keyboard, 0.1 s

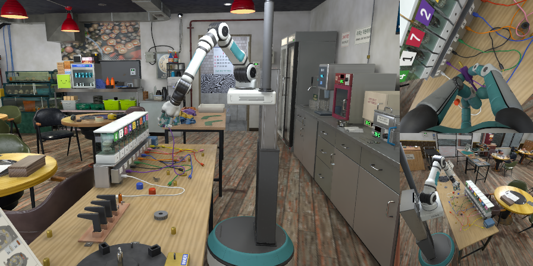R -204 308 1681, -46 84 28, 72 54 -42, 39, tips 0 28 100, 15 -1 146, 16 22 108, -16 22 108, -12 -1 145. Base. Camera 1418, 0 21 98, 100 1 0

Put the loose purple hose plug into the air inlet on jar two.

> a13 r5 s6 q4 x1
